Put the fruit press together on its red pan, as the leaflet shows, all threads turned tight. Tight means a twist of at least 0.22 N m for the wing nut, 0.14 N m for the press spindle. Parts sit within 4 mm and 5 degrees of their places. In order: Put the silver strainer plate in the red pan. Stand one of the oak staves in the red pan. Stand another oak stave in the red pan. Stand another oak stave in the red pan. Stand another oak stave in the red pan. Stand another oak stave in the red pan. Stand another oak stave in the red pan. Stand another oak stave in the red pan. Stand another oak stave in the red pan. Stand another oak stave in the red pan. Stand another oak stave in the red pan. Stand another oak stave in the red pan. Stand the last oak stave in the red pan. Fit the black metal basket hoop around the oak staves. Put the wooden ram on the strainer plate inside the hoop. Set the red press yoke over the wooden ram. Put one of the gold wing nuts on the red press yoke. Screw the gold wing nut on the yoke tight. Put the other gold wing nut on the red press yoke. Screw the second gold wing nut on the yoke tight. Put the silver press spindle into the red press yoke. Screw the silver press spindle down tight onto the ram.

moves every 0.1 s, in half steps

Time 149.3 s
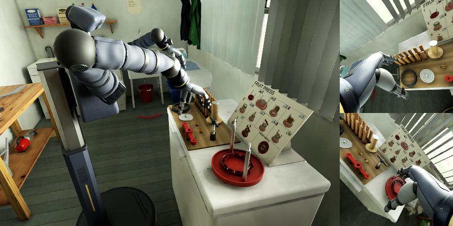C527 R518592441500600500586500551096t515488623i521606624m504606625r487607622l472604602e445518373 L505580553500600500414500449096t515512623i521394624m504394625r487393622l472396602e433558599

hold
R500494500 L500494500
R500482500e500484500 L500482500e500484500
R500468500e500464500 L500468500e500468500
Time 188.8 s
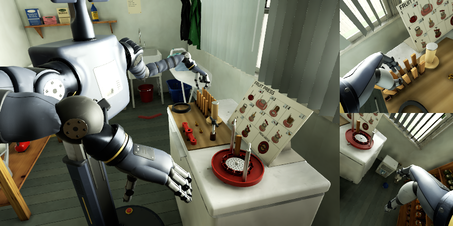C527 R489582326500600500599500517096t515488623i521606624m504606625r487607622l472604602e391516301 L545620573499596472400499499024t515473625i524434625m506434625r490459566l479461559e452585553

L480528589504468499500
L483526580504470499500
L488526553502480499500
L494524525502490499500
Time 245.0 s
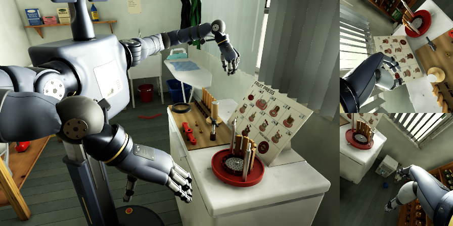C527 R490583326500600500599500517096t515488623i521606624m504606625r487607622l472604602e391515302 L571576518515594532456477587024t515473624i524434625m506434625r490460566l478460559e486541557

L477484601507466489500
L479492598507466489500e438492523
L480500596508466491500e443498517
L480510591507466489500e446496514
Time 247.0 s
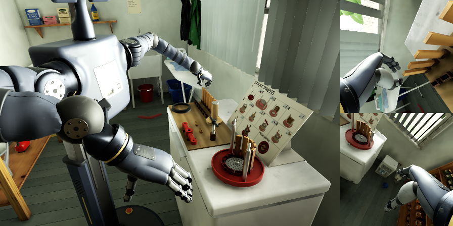C527 R490582326500600500599500517096t515488623i521606624m504606625r487607622l472604602e391515302 L553625601488579560402499482024t515473624i524434625m506434625r490460566l478460559e469541563

hold
L499500498
hold
L500502500t500496500i500504500m500504500
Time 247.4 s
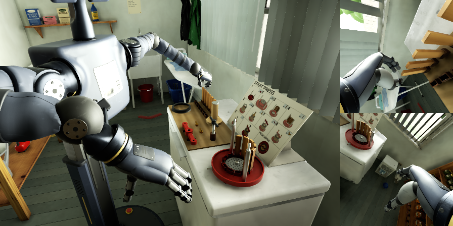C527 R489583326500600500599500517096t515488623i521606624m504606625r487607622l472604602e391515302 L553627601487579561402499480024t515473624i524434625m506434625r490460566l478460559e470541563

L502518499499500498500t500495500i500505500
L501532497t500495500m500505500
L499536498t500495500i500505500m501505500
L500532500t500496500i500505500m501505500
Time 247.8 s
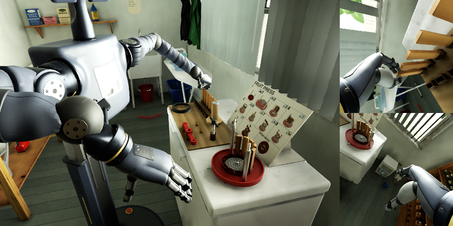C527 R490583326500600500599500517096t515488623i521606624m504606625r487607622l472604602e391515302 L553633601488579560402500480013t515467624i524439625m506439625r490460566l478460559e473542562

L500518500t500496500i500505500m500505500
Lt500495500i500505500m500505500
L498500501t500499500i499501500m500501500
Lt501493497i499503498m500502498r500500499
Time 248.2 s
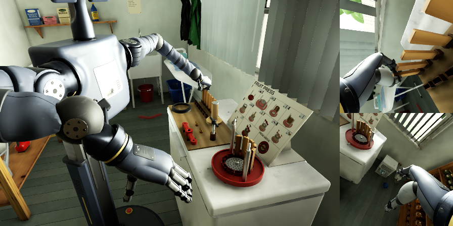C527 R490583326500600500599500517096t515488623i521606624m504606625r487607622l472604602e391515302 L553635601488579560402500480007t515465625i524443626m507443626r490460566l478460559e475543562

Lt502486495i498505498m499505497r500500497l501500498
Lt502483493i499507497m499507496
Lt502485495r500500497l501500497
Li498508497r500500497
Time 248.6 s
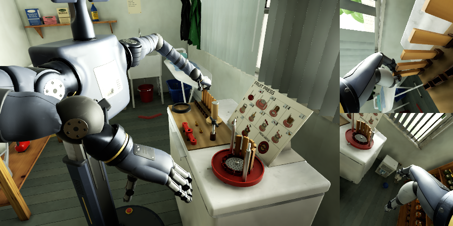C527 R490583326500600500599500517096t515488623i521606624m504606625r487607622l472604602e391515302 L553635601488579560402500480005t515463624i524443625m506443625r490460563l479460557e475543562

L500494500t501486495i498508497l500500498
L500476500r500500497l500500498
L497456497500502500500
L482438483500508500500r500499497l500499498
